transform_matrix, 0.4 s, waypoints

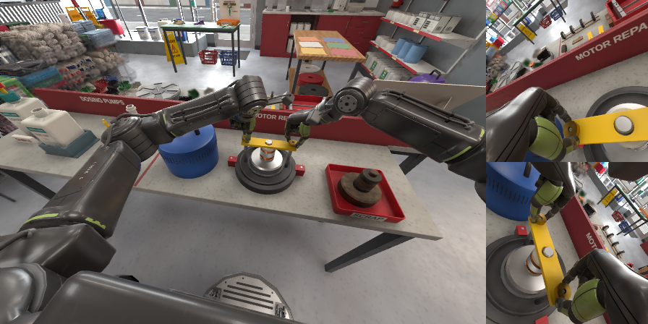R 550 -74 161, 0 1 -100, 69 72 1, 11, tips 15 28 124, 16 64 125, 7 44 64, -10 41 57, -22 41 52. L 549 90 161, 0 0 -100, -92 -39 0, 11, tips 15 -28 124, 16 -64 125, 7 -44 64, -10 -41 57, -22 -41 52. Base. Camera 102 14 523, 66 13 -74, 19 -98 0
right matrix: -0.720 0.694 0.001 0.550 0.694 0.720 0.009 -0.074 0.006 0.007 -1.000 0.161; gripper: 0.011; thumb: 0.015 0.028 0.124; index: 0.016 0.064 0.125; middle: 0.007 0.044 0.064; ring: -0.010 0.041 0.057; little: -0.022 0.041 0.052
left matrix: 0.388 -0.922 -0.004 0.549 -0.922 -0.388 -0.001 0.090 0.000 0.005 -1.000 0.161; gripper: 0.011; thumb: 0.015 -0.028 0.124; index: 0.016 -0.064 0.125; middle: 0.007 -0.044 0.064; ring: -0.010 -0.041 0.057; little: -0.022 -0.041 0.052
base: 0.000 0.000 0.000

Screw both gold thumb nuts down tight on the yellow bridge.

right matrix: -0.507 0.862 0.001 0.550 0.862 0.507 0.005 -0.074 0.004 0.003 -1.000 0.161; gripper: 0.000; thumb: 0.019 0.062 0.110; index: 0.021 0.031 0.110; middle: 0.007 0.045 0.062; ring: -0.011 0.042 0.057; little: -0.022 0.042 0.051
left matrix: 0.118 -0.993 -0.005 0.549 -0.993 -0.118 -0.008 0.091 0.007 0.006 -1.000 0.162; gripper: 0.000; thumb: 0.018 -0.062 0.110; index: 0.021 -0.032 0.110; middle: 0.007 -0.045 0.063; ring: -0.011 -0.043 0.055; little: -0.021 -0.041 0.052
